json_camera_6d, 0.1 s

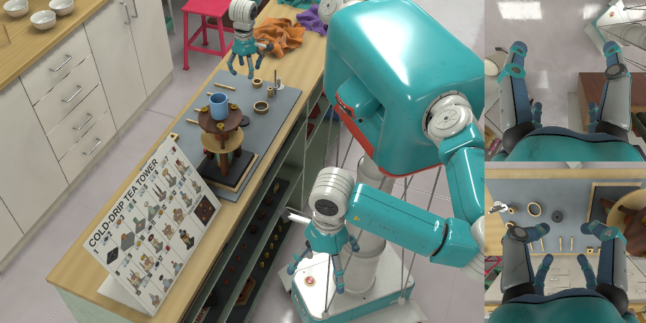R 12 -305 1675, 5 68 73, -94 27 -20, 64, tips 0 -39 123, 39 0 123, 0 38 123, -38 0 123. L 167 199 1040, 5 68 73, -34 -68 65, 126, tips 0 73 123, 73 0 123, 0 -73 123, -73 0 123. Base. Camera 2118, -5 -68 -73
{"right": {"position": [0.012, -0.305, 1.675], "rotation": [0.335, 0.676, -0.656, -0.941, 0.275, -0.198], "gripper": 0.064, "thumb": [0.000, -0.039, 0.123], "index": [0.039, 0.000, 0.123], "middle": [0.000, 0.038, 0.123], "ring": [-0.038, 0.000, 0.123]}, "left": {"position": [0.167, 0.199, 1.040], "rotation": [-0.940, 0.281, -0.194, -0.338, -0.678, 0.653], "gripper": 0.126, "thumb": [0.000, 0.073, 0.123], "index": [0.073, 0.000, 0.123], "middle": [0.000, -0.073, 0.123], "ring": [-0.073, 0.000, 0.123]}, "base": [0.000, 0.000, 0.000]}

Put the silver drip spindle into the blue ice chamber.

{"right": {"position": [0.036, -0.328, 1.719], "rotation": [0.335, 0.677, -0.656, -0.941, 0.276, -0.196], "gripper": 0.064, "thumb": [0.000, -0.038, 0.123], "index": [0.039, 0.000, 0.123], "middle": [0.000, 0.039, 0.123], "ring": [-0.038, 0.000, 0.123]}, "left": {"position": [0.167, 0.200, 1.040], "rotation": [-0.940, 0.281, -0.194, -0.338, -0.678, 0.653], "gripper": 0.126, "thumb": [0.000, 0.073, 0.123], "index": [0.073, 0.000, 0.123], "middle": [0.000, -0.073, 0.123], "ring": [-0.073, 0.000, 0.123]}, "base": [0.000, 0.000, 0.000]}
